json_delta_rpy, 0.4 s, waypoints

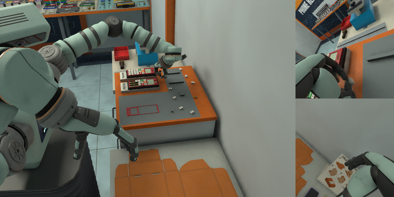R 364 -375 1307, 0 0 -100, 100 0 0, 81, tips 13 -10 103, 18 89 104, 3 90 105. L 514 448 940, 4 4 -100, 69 -73 0, 2, tips 15 -27 90, 16 -47 92, 6 -36 59. Base. Camera 447 -695 1666, 0 80 -60, 100 -2 -4

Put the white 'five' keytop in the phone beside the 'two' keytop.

{"right": {"position": {"x": -0.5, "y": -0.3, "z": 0.0}}, "left": {"position": {"x": -65.0, "y": -30.7, "z": 31.1}, "rotation": {"roll": 0.8, "pitch": -0.8, "yaw": 28.4}, "grip": 0.00, "thumb": {"thumb_x": 0.7, "thumb_y": -3.8, "thumb_z": -1.6}, "index": {"index_x": 0.4, "index_y": 3.0, "index_z": -1.4}, "middle": {"middle_x": 0.0, "middle_y": 0.0, "middle_z": -0.2}}, "base": {"forward": 0.0, "left": -0.2, "turn_left": 0.0}}
